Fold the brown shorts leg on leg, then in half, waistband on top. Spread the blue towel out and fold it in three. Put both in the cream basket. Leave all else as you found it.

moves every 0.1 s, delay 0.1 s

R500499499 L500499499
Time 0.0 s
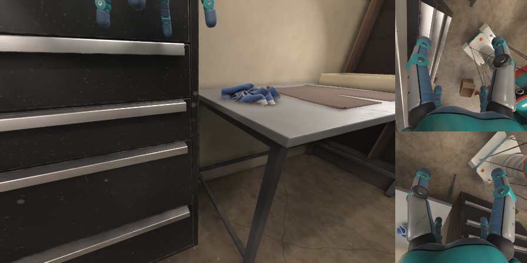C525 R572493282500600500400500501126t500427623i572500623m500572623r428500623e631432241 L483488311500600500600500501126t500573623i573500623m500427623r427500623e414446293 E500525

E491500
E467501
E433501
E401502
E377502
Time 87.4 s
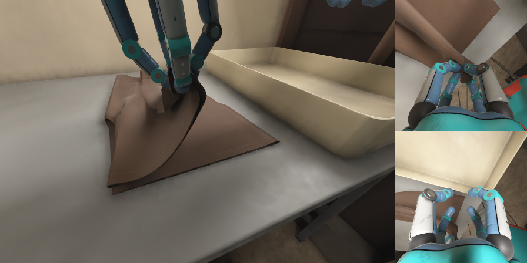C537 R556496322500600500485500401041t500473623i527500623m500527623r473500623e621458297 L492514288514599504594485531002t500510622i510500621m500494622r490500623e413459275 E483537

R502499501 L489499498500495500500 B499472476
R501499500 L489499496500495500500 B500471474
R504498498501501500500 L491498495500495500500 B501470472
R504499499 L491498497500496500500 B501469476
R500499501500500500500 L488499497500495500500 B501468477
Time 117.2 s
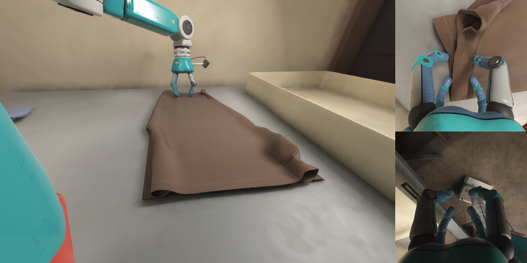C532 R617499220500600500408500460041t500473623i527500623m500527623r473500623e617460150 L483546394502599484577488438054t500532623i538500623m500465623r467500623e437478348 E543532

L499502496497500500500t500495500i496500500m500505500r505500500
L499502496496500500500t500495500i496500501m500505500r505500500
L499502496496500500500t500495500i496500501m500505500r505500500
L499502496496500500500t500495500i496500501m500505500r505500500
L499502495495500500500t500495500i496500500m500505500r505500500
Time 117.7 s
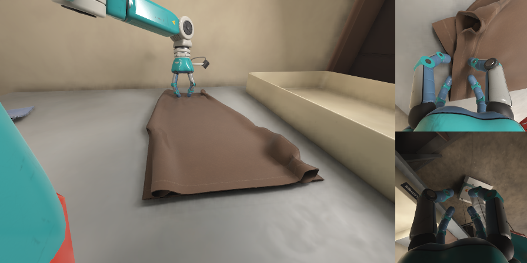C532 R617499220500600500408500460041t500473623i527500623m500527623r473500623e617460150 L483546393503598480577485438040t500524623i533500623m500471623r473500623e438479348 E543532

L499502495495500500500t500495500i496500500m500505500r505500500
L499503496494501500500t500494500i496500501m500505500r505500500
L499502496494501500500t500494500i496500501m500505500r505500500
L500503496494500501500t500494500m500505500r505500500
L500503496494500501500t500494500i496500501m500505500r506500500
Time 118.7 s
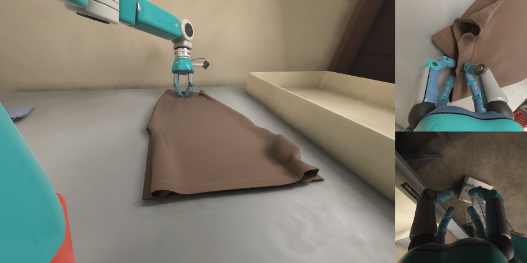C532 R617499220500600500408500460041t500473623i527500623m500527623r473500623e617460150 L484546391504595468577477441015t500510624i522500623m500482624r485500624e444481347 E543532

Lt500498498i495500500m500507499
L499503499i494500500m500508499r509500499
Lr503500498
Li494500500m500508499
Li493500499m500503498
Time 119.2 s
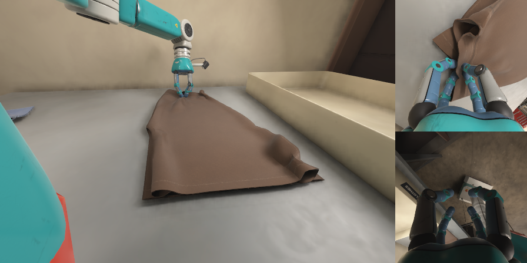C532 R617499220500600500408500460041t500473623i527500623m500527623r473500623e617460150 L483546391504594467577476441010t500509624i518500624m500486625r489500626e444482347 E543532

L499503498t500499499i492500499r503500498
Lt500493496i489500494m500513493r513500493
Lt500484490i476500485m500527484r526500484
Lt500476483i467500474m500536472r535500472
Lt500475482i467500473m500536470r536500470
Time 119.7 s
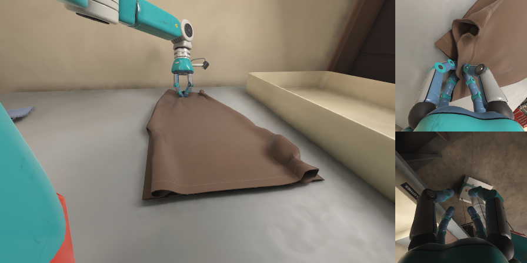C532 R617499220500600500408500460041t500473623i527500623m500527623r473500623e617460150 L483546391504594467577476441006t500508623i514500623m500489623r489500624e444482347 E543532

Lt500476482i468500474
L499502499m500534471
L499498498
L499494497
L500491497
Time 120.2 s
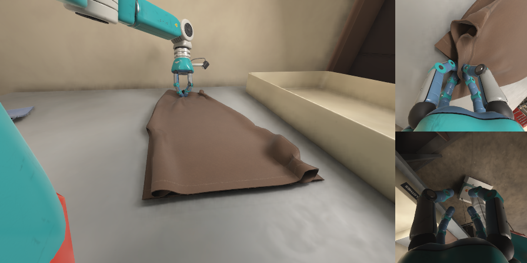C532 R617499220500600500408500460041t500473623i527500623m500527623r473500623e617460150 L483545390504594467577476441003t500508622i512500623m500491623r490500623e443481347 E543532

L500489497501500500500t500479485i472500479m500531476r532500475
L500488496t500485491i480500487m500523485r524500484
L500487496501500500500t500488494i485500491m500518490r519500489
L500485492501500500500e490486501
L501482489502500500500t500488493m500518489e485485500
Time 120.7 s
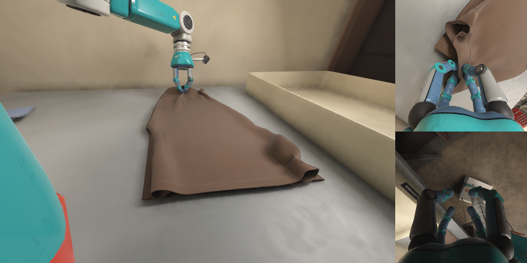C532 R617499220500600500408500460041t500473623i527500623m500527623r473500623e617460150 L484540388503595468577477440004t500508623i513500623m500491623r490500624e440478348 E543532

L500481488503500500500e484486500
L500482488
L501482488502500500500
L501482487502500500500
L501481488503500500500
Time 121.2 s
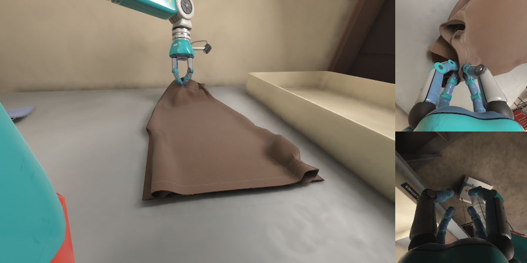C532 R617499220500600500408500460041t500473623i527500623m500527623r473500623e617460150 L484531382503596472577480439004t500508623i513500623m500491623r490500624e431470347 E543532

L500483489
L500489493501500500500
hold
hold
hold
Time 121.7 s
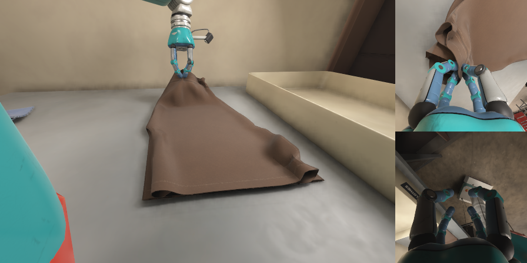C532 R617499220500600500408500460041t500473623i527500623m500527623r473500623e617460150 L485525378503597476577483439004t500508623i513500623m500491623r490500624e427466346 E543532

hold
L499500500
L499505504499500500500
L499510508498500500500
L499513510497500500500
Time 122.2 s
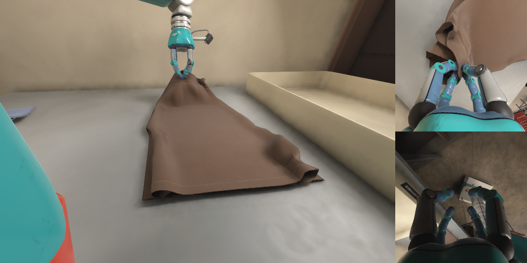C532 R617499220500600500408500460041t500473623i527500623m500527623r473500623e617460150 L485526379503597475577482439004t500508623i513500623m500491623r490500624e428467346 E543532

L499513510
L499513510498500500500
L499513510498500500500
L499513510498500499500
L499512510498500499500
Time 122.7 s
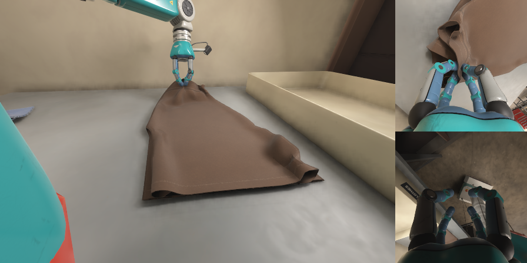C532 R617499220500600500408500460041t500473623i527500623m500527623r473500623e617460150 L484534385503595470577479440004t500508623i513500623m500491623r490500624e435472347 E543532

L499510508
L499509506
L499509506
L499509506
L500509506
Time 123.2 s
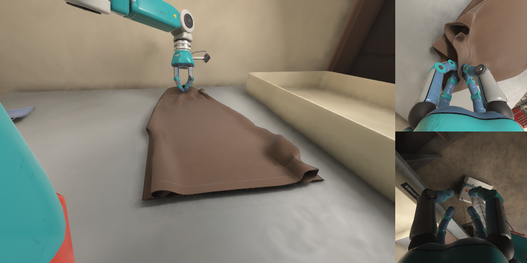C532 R617499220500600500408500460041t500473623i527500623m500527623r473500623e617460150 L484540389504595468577477440004t500508623i513500623m500491623r490500624e441478348 E543532

L499507505
L499504503
L500500501500500500500
hold
hold
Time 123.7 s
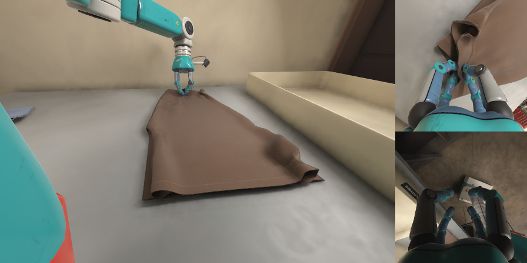C532 R617499220500600500408500460041t500473623i527500623m500527623r473500623e617460150 L484544392503595468577477440004t500508623i513500623m500491623r490500624e446481347 E543532

L499499501t500489493i485500491m500518489r519500489
L499498502501500500500t500501498i496500496m500505495r506500495
L499498502502500500500t500524502i519500501m500480501r481500501
L499498502t500539501i534500501m500466501r463500500
L499499502501500500500t500536500i537500500m500460500r461500499
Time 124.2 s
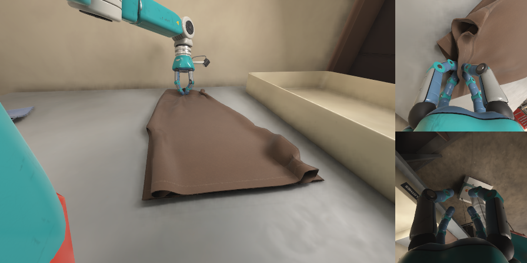C532 R617499220500600500408500460041t500473623i527500623m500527623r473500623e617460150 L484544393503595469577478440011t500513623i515500622m500488623r488500623e446480347 E543532

L500498502502500501500t500522498i524500499m500473499r474500498
L499498502i511500499
L499498502501500500500i503500500m500496499r496500500
L499499502501500500500
L499498502502500500500
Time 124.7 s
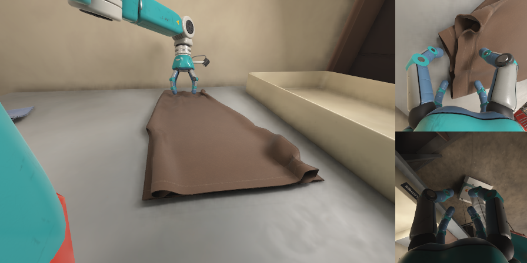C532 R617499220500600500408500460041t500473623i527500623m500527623r473500623e617460150 L484544394503596472577480440085t500549623i549500623m500451623r451500623e446480347 E543532

L499498502
L499498502502500500500
L500498502
L499498503501500500500
L499499502501500500500
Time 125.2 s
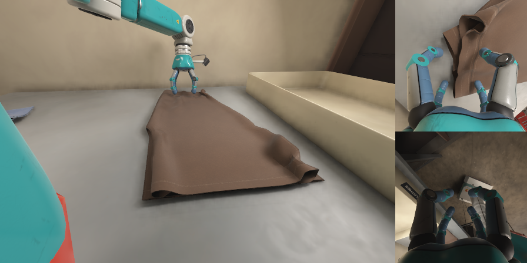C532 R617499220500600500408500460041t500473623i527500623m500527623r473500623e617460150 L484544396502597475577482439085t500550623i550500623m500451623r450500623e446480347 E543532

L499498502502500500500
L499498502502500500500
L499498502
L500498502501500500500
L500498502502500500500
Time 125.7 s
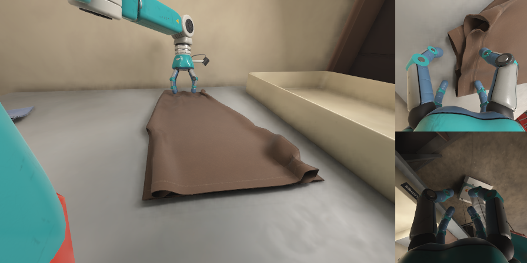C532 R617499220500600500408500460041t500473623i527500623m500527623r473500623e617460150 L483544397502597477577484439085t500550623i550500623m500451623r450500623e446480347 E543532

L499498502502500500500
L499498502
L500498502501500500500
L500497502502500500500
L499491501503500500500
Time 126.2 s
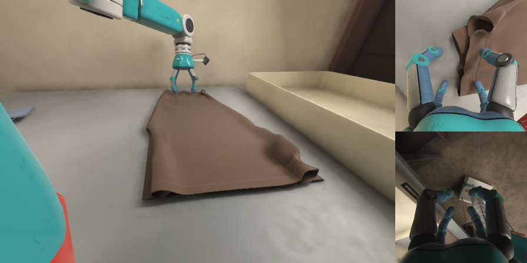C532 R617499220500600500408500460041t500473623i527500623m500527623r473500623e617460150 L483543399502598479577485438085t500550623i550500623m500451623r450500623e447479347 E543532

L499484500504500500500
L499481499505500501500
L499480499504500501500
L500480499504500500500
L500482499504500500500
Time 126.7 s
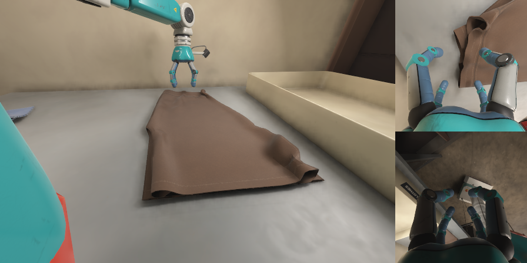C532 R617499220500600500408500460041t500473623i527500623m500527623r473500623e617460150 L483536399501599486577491437085t500550623i550500623m500451623r450500623e441474348 E543532

L499489499
hold
hold
L499499495500497500500
L497498490500493500500
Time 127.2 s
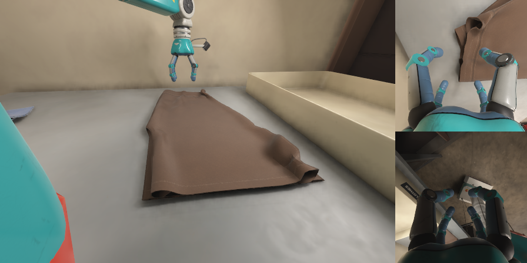C532 R617499220500600500408500460041t500473623i527500623m500527623r473500623e617460150 L483531399501599490577493437085t500550623i550500623m500451623r450500623e438471347 E543532

L495498487500490500500
L496499486500490499500
L496500485500489499500
L495500483500488500500
L494499482500487500500
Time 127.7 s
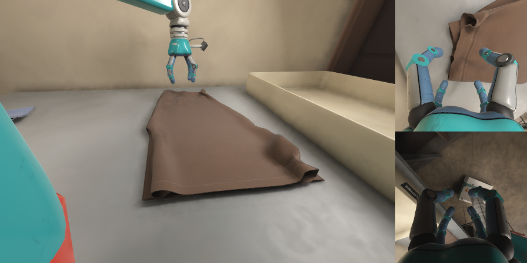C532 R617499220500600500408500460041t500473623i527500623m500527623r473500623e617460150 L482532393503599490587493451085t500550623i550500623m500451623r450500623e429468346 E543532

L494499481500486500500
L494499480500485500500
L494500479499485499500
L494500479499484499500
L494499479500484500500e484489493
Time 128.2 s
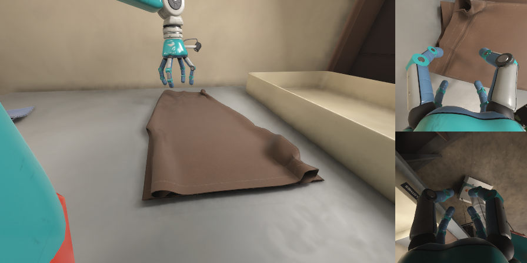C532 R617499220500600500408500460041t500473623i527500623m500527623r473500623e617460150 L479532382506599491597492476085t500550623i550500623m500451623r450500623e419465344 E543532

L494499478500484500500e485489493
L494499477500483500500
L493500477499483500500
L493499477499483499500
L494499478500483499500
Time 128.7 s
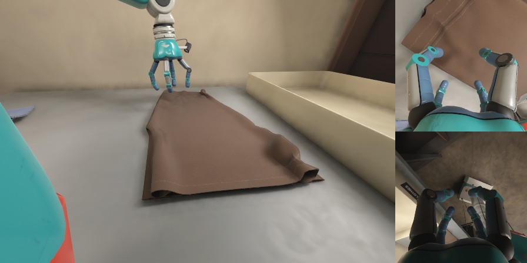C532 R617499220500600500408500460041t500473623i527500623m500527623r473500623e617460150 L476533370509599493599492508085t500550623i550500623m500451623r450500623e410461340 E543532

L494499478500483500500
L493500478499483500500
L494500478499484500500
L494499478500484500500
L494499479500485500500
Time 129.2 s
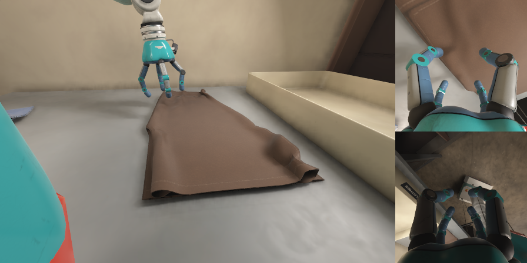C532 R617499220500600500408500460041t500473623i527500623m500527623r473500623e617460150 L473533358511599496592491539085t500550623i550500623m500451623r450500623e402458335 E543532

L494499480500485500500
L495499481500486500500
L495499482500487500500
L495499483499487500500
L496500485499488499500
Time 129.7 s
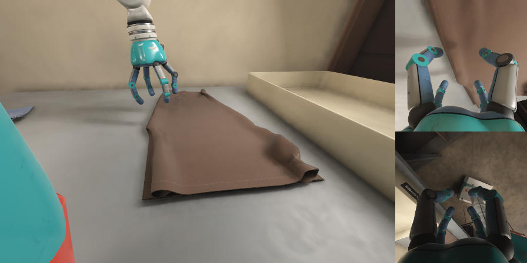C532 R617499220500600500408500460041t500473623i527500623m500527623r473500623e617460150 L470533348512599499578491563085t500550623i550500623m500451623r450500623e397455331 E543532

L496500486500489499500
L496499487500491500500
L497499489500493500500
L498499494500496500500
hold
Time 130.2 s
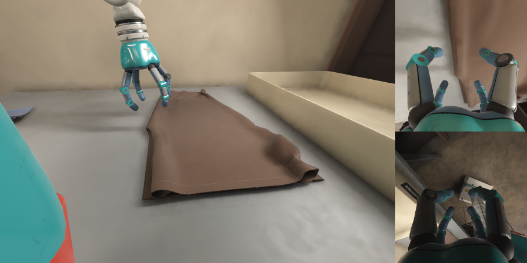C532 R617499220500600500408500460041t500473623i527500623m500527623r473500623e617460150 L468534340513599501564491576085t500550623i550500623m500451623r450500623e394454329 E543532

hold
hold
L501499499
B500500502
R500499501 L501499500 B500500503
R499499503500499500500 L501498501 B499500505
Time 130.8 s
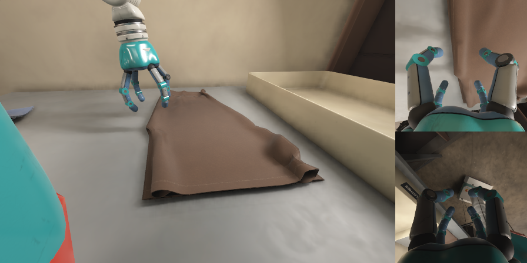C532 R617499220500600500408500460041t500473623i527500623m500527623r473500623e617460150 L468534340513599501563491577085t500550623i550500623m500451623r450500623e395454329 E543532

R499499504 L501498501 B499500508
R498498503 L501499499 B500500509
R499498502 L503499500500501500500 B500501510
R499499502500499500500 L505499501 B499501511
R499499501 L506498501500501500500 B499501511
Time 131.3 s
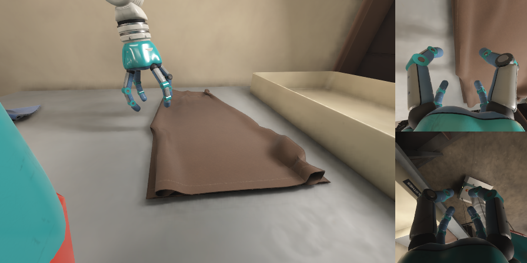C532 R617499222500600500409500460041t500473623i527500623m500527623r473500623e617460151 L470534340513599501564491576085t500550623i550500623m500451623r450500623e396455330 E543532

R498498501 L507498501500502500500 B499502512
R499499502 L509499502500502500500 B498502513
R498499502 L510499502500502500500 B498503515
R498498502500499500500 L510499502500503500500 B499503516
R499499503 L510499503500503500500 B499504517
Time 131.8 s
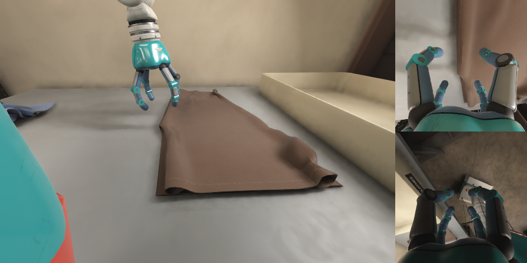C532 R616499223500600500409500459041t500473623i527500623m500527623r473500623e618461152 L475534342512599501567491574085t500550623i550500623m500451623r450500623e400456334 E543532

R499499503 L512499503500503500500 B498504517
R498498502 L513498502 B498505519
R497498502 L513498501500503499500 B498506521
R498499504500499500500 L513499502500503500500 B498506521
R498499503 L515499502501503500500e516502508 B498507522
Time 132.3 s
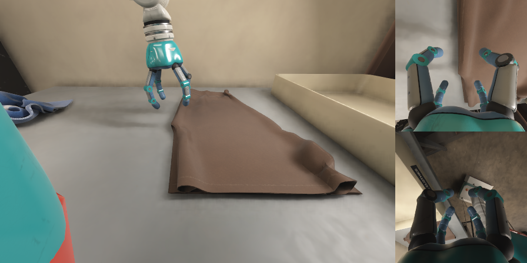C532 R615499225500600500409500458041t500473623i527500623m500527623r473500623e618461154 L482534343513599499571491570085t500550623i550500623m500451623r450500623e406459338 E543532

R498498502 L516499502501504500500 B497508523
R498498501 L516499502500504500500 B497509523
R498499502 L516499501500504500500 B497509525
R498499503500499500500 L517499502500504499500 B497510525
R498499502 L518499501500504499500 B497511527
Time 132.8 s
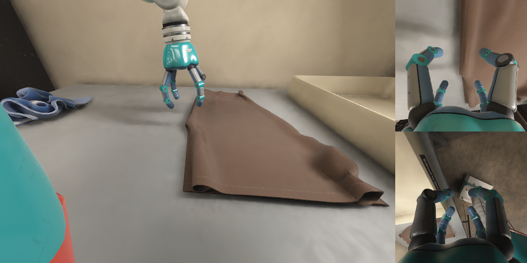C532 R615499227500600500410500457041t500473623i527500623m500527623r473500623e619462156 L491534344512599499575491565085t500550623i550500623m500451623r450500623e415461342 E543532

R497498502 L518498500500504500500 B497512527
L519498500500504500500 B497513526
R498499501 L521499500500505500500 B496514526
R498499501 L521499500500505500500 B496515527
R497499501 L519498499501504500500 B496516530
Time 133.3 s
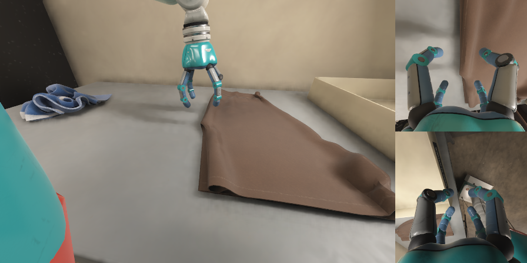C532 R614499228500600500410500456041t500473623i527500623m500527623r473500623e619462158 L502534345512599497581491558085t500550623i550500623m500451623r450500623e425464345 E543532

R497499503 L518499499501504500500 B496517528
R498499502 L521499499500505500500 B496518528
R498498501 L521499498500505499500 B496519529
R498498501 L520499497500505499500 B495520528
R498499501 L521499497500505500500 B495521528
